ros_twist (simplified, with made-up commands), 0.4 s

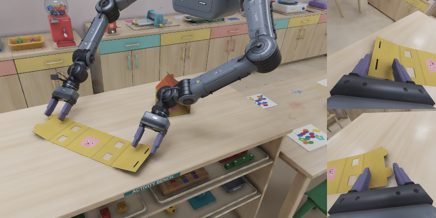R 750 -116 811, 75 33 -57, 37 -93 -5, 64. L 598 278 814, 77 27 -57, 36 -93 5, 64. Base. Camera 1028 816 1419, -58 -61 -54, -73 68 3

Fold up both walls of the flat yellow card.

right_twist: {linear: {x: 0.002, y: -0.005, z: 0.000}, angular: {x: 0.00, y: 0.00, z: 0.00}}
right_gripper: {position: 0.060}
left_twist: {linear: {x: 0.000, y: 0.001, z: -0.002}, angular: {x: 0.00, y: 0.00, z: 0.00}}
left_gripper: {position: 0.064}
cmd_vel: {linear: {x: 0.000, y: 0.000}, angular: {z: 0.000}}
